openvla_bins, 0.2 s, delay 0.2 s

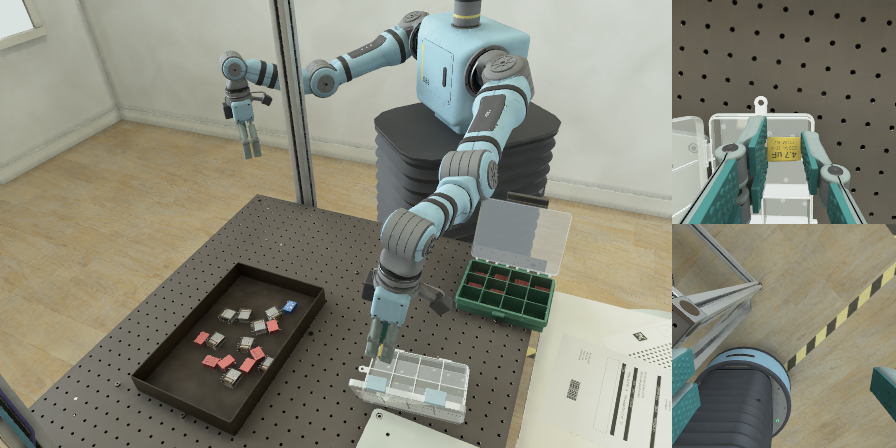R -245 -217 1367, 7 80 60, -32 -55 77, 120. L 78 198 811, -10 79 60, 31 -55 77, 25. Camera 1519, -7 -80 -60

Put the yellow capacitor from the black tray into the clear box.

128 128 128 128 128 128 255 128 131 130 128 128 128 0
